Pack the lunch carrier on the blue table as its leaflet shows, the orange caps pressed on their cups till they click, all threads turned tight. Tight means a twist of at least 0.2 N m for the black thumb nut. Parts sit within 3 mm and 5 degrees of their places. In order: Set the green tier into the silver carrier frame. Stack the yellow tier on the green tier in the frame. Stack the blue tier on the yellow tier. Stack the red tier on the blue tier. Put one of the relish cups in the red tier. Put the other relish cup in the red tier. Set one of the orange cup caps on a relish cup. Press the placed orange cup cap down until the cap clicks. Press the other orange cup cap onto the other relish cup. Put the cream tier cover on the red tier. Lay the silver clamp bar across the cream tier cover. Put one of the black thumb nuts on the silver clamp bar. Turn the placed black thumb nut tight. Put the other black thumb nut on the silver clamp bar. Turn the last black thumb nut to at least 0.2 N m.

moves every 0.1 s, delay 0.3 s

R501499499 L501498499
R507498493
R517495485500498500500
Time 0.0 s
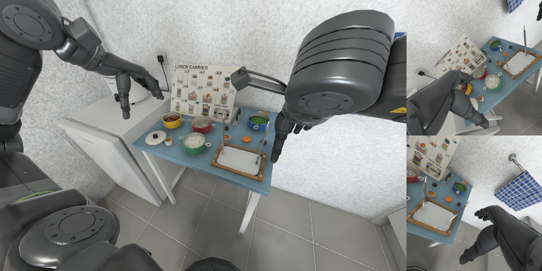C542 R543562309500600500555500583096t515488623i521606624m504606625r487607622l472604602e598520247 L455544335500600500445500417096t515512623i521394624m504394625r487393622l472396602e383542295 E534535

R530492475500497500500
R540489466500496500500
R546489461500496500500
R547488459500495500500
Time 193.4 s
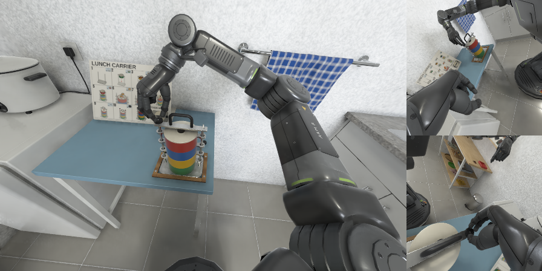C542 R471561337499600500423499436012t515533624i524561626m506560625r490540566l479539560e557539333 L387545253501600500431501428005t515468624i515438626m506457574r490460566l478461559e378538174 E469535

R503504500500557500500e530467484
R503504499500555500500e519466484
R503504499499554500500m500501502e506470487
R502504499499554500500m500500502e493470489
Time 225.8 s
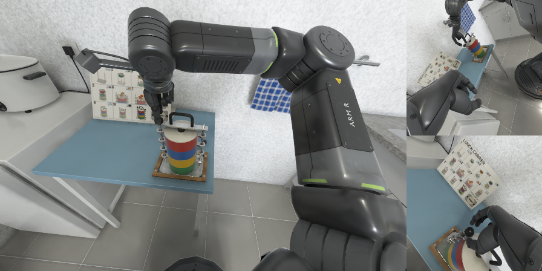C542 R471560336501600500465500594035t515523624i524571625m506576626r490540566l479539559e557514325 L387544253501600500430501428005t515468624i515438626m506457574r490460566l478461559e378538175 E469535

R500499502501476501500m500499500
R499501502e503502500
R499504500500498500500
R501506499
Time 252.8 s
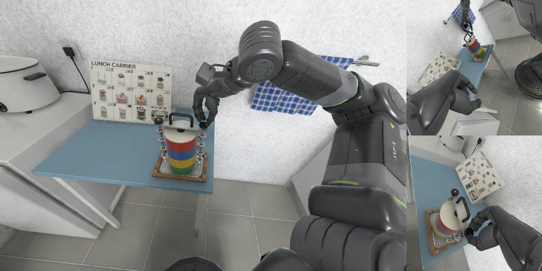C542 R506560334500600500436500577014t515532624i523561625m507560625r490540566l479539560e598534317 L387545253501600500430501428005t515468624i515438626m506457574r490460566l478461559e378538175 E469535

R501508499500504500500t500501500m499500500l501500500
R501508499500522500500t500503499i500498499m500498499r500500498l500500498
R501505499499544500500t500499501i501500500m500502501r500499500l500499500e472477511
R500505499499559500500t500497501r500500501l500500501e456465514
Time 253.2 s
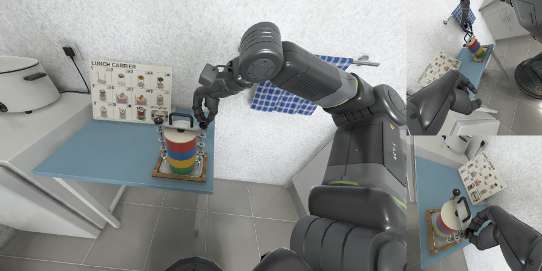C542 R506560334500600500435500576008t515536623i523559625m507558624r490540565l479539559e599535317 L387545253501600500431501428005t515468624i515438626m506457574r490460566l478461559e378538175 E469535

R499505498499564499500t500499501i500501501r500500501l500500501e447456511
R499505498499566499500t501503499i499499500m500500501r500501498l500501498e443444499
R500505499499567499500r500500497l501500497e443437486
R500505499500567499500t501501500r500500497l501500497e443442480
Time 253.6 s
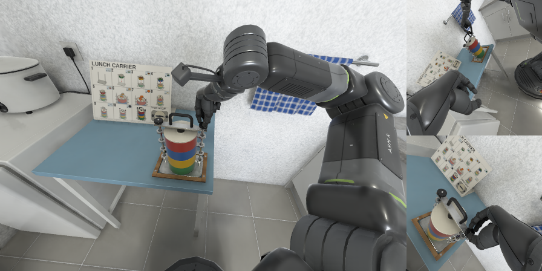C542 R506561335499600500477500597008t515536624i524560625m506559624r490540566l479539559e590528320 L387545253501600500431501428005t515468624i515438626m506457574r490460566l478461559e377538175 E469535

R501505499499568499500i500500499m500500501r500500497l500500498e446461485
R501505500499568500500l500501498e450473488
R501504500499566500500t500499500i500499500r500501498e459485492
R501500500500547500500t499500499
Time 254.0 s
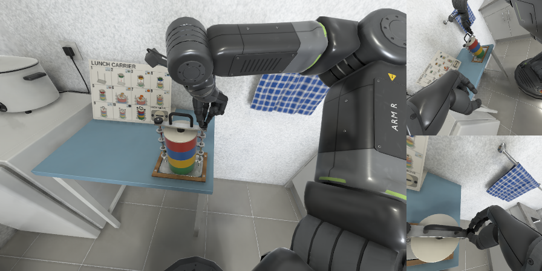C542 R506561334500600500560500580008t515537623i524560625m506559624r490540563l479539557e569505317 L387545253501600500430501428005t515468624i515438626m506457574r490460566l478461559e378538175 E469535

R501495499t499501499m500500501
R501495499500486500500l500500499
R502496498500457500500t500496501m500501501r500499504l500499504
R502498498500439500500r500499505e535501497
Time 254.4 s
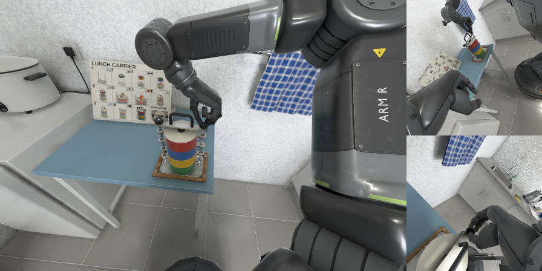C542 R506561335500600500599500511008t516537623i524560625m506559624r490541561l479540555e554498313 L387545253501600500431501428005t515468624i515438626m506457574r490460566l478461559e378538175 E469535

R502498498500435501500
R502499499500433500500l500500502
R502499500500434500500
R502499500500434500500e561543507
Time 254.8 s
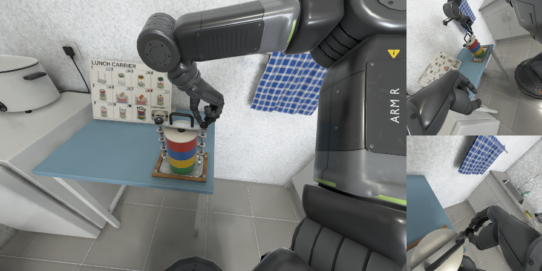C542 R506560334500600500586500550010t515535624i524560625m506560625r491540564l479539558e560498312 L387545253501600500430501428005t515468624i515438626m506457574r490460566l478461559e378538175 E469535

R502499499500434501500
R503500500500436500500
R503499500500438500500
R502502501501453501500
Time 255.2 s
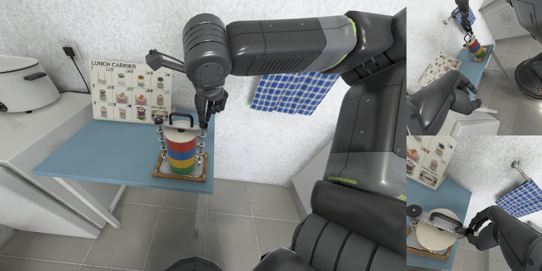C542 R506560334500600499514500599012t515533624i524560625m506560625r490540565l478539560e582508314 L387545253501600500430501428005t515468624i515438626m506457574r490460566l478461559e378538175 E469535

R501507501500476501500
R500509500499507501500
R500506498499534500500i500501500e482479505
R500506498499553499500e465461507
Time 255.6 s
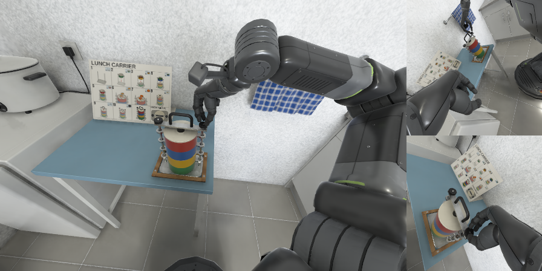C542 R506560334501600501439500579012t515533624i524560625m506560625r490540565l478539560e599527313 L387544253501600500431501428005t515468624i515438626m506457574r490460566l478461559e377538175 E469535

R500506499498562499500i500502501e449454508
R500506500498565500500e441454505
R501506500499567500500e437458502
R501506499499568499500i500503501e436467501
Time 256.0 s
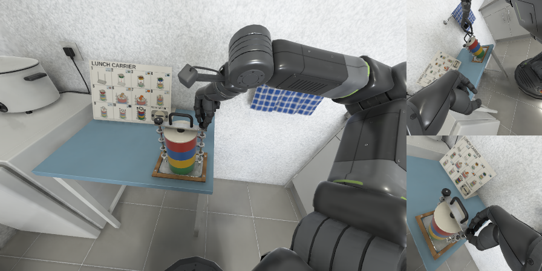C542 R506561334499600501457499590011t515533624i524559625m506561625r490540565l478539560e594521315 L387545253501600500431501428005t515468624i515438626m506457574r490460566l478461559e377538175 E469535

R501506499498569499500e440476500
R501506500498569499500i501503501e445479495
R501506500498569499500i501503501m500499501e453485495
R501504500499559500500e464489494
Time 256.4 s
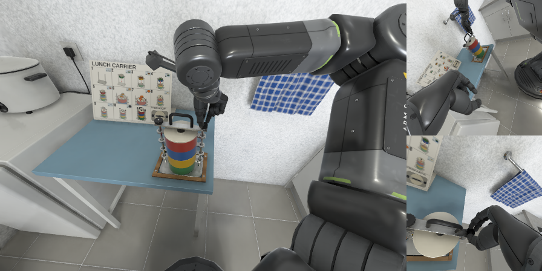C542 R506561335499600501550499587011t515533624i523559625m506561625r490540565l478539560e572505316 L387545253501600500431501428005t515468624i515438626m506457574r490460566l478461559e378538175 E469535

R501499499499536500500e479491493
R501496499500505500500
R502496499500471500500e512494493
R502497498500448500500i500499500e529500497
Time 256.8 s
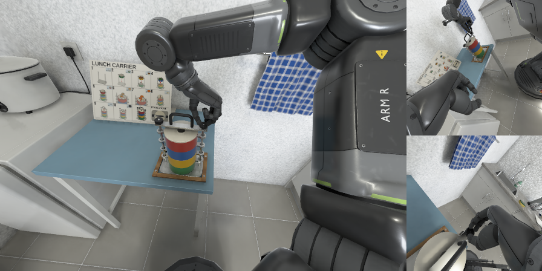C542 R506561335500600501596500526011t515533624i524560625m506560625r490540565l478539560e555498313 L387545253501600500431501428005t515468624i515438626m506457574r490460566l478461559e378538175 E469535

R503498498500436500500
R502499499500434500500i499498499
R502499500500434500500
R502499499500434500500e561539509
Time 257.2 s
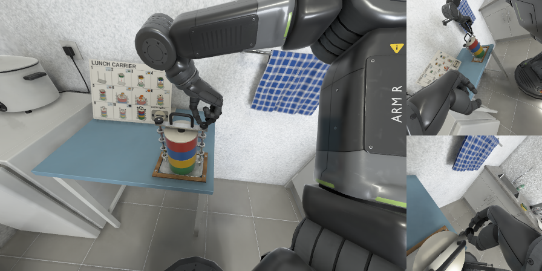C542 R506560334500600500591500541013t515533624i524562626m506560626r490540565l478539560e558496310 L387545253501600500430501428005t515468624i515438626m506457574r490460566l478461559e378538175 E469535

R502499499500434500500
R503500500500435500500e558559507
R503500500500436500500
R503501501500444501500
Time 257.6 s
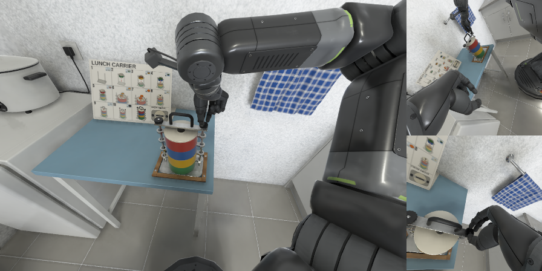C542 R506560334500600500536500593012t515533624i523560625m506560626r490540565l478539560e579505313 L387545253501600500430501428005t515468624i515438626m506457574r490460566l478461559e378538175 E469535

R502505500500464501500
R501508500500490501500
R499507499499522500500
R499506499498546500500m500501500e471469507
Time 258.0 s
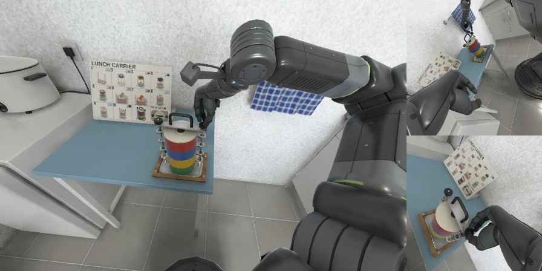C542 R506560334501600500453500588012t515533624i523560625m506560626r490540565l478539560e598526314 L387545253501600500431501428005t515468624i515438626m506457574r490460566l478461559e377538175 E469535

R499506499498560499500i501501501e454455509
R500506499499565499500e444451506
R500506499499568499500m501501501e437453503
R501506500499569499500i501503501e436463502
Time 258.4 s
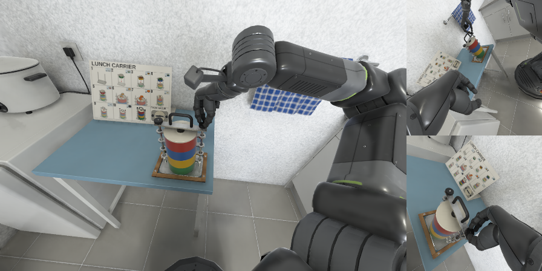C542 R506561334499600501459499591011t515533624i523559624m506560625r490540565l478539560e595524315 L387545253501600500431501428005t515468624i515438626m506457574r490460566l478461559e377538175 E469535

R501506500498568499500m500500501e440471499
R501506500498569500500i500504501e444475495
R501506500499568500500e451481493
R501506500499565500500i500504502e458485492
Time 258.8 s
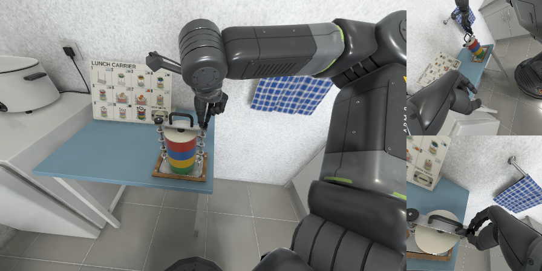C542 R506561335499600501542499591011t515533624i524558625m507561625r490540565l478539560e574507316 L387545253501600500431501428005t515468624i515438626m506457574r490460566l478461559e378538175 E469535

R501506500499546499500i500504502e472492495
R501506499499523500500
R501506499499506500500m500500501
Ri501505501
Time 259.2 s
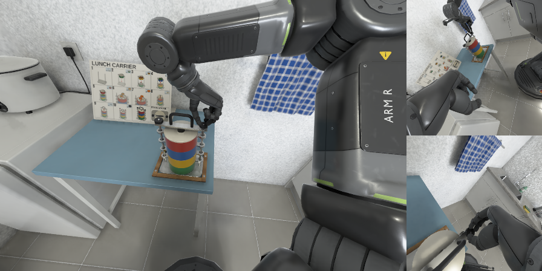C542 R506561335500600501597500525011t515533624i524559625m506560625r490540565l478539560e556498313 L387545253501600500431501428005t515468624i515438626m506457574r490460566l478461559e378538175 E469535

hold
R501504499
R501499499i501506502
R501496499499490501500
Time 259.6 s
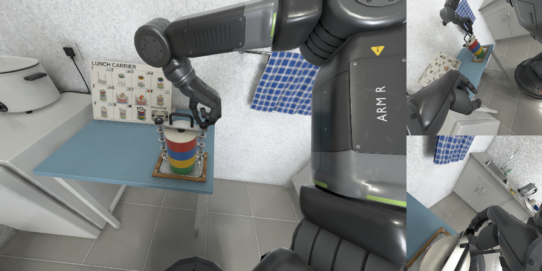C542 R506561335501600501600499506011t515533624i523559625m506560625r490540565l478539560e553497312 L387545253501600500430501428005t515468624i515438626m506457574r490460566l478461559e378538175 E469535

R502496499500467500500m500501501
R502497499500446500500i500497499e529500497
R502498498500435500500m500500499
R502499498500434500500i499496499e549511499
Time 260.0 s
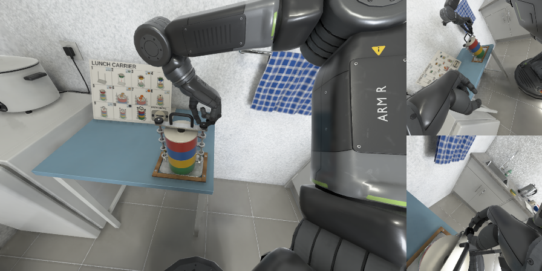C542 R506561335500600500600500507013t515533624i524563626m506560626r490540565l478539560e554497312 L387545253501600500430501428005t515468624i515438626m506457574r490460566l478461559e378538175 E469535

R502500499500433500500e557526505
R502499500500434500500
R503500500500435500500e561554511
R503499500500436501500
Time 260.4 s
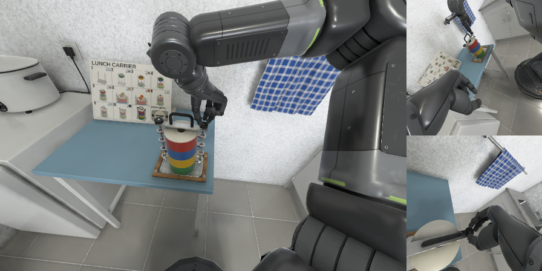C542 R506560334500600500563500578013t515533624i524561626m506560625r490540565l478539560e568499312 L387545253501600500431501428005t515468624i515438626m506457574r490460566l478461559e378538175 E469535

R503500500500438501500
R502501501501446501500
R502505500501466501500
R501509500500493500500
